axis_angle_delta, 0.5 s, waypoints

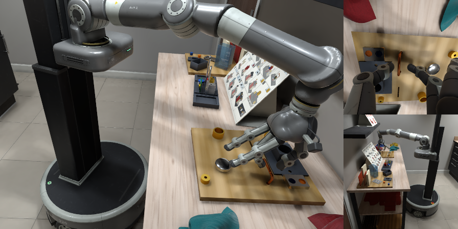R 783 -223 873, -8 -3 -100, -93 -36 8, 34, tips 0 -29 176, 30 123 158, 0 28 178, -30 124 157. Base. Camera 642 -781 1329, -24 80 -55, 94 34 8

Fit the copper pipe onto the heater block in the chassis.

position: 0.1 0.0 -2.2; rotation: 0.21 -0.89 -0.41 0.1; gripper: 1.9; thumb: 0.0 0.9 0.0; index: 0.0 0.2 -0.2; middle: 0.0 -0.7 0.0; ring: 0.0 0.0 0.0
base: 0.0 0.0 0.0
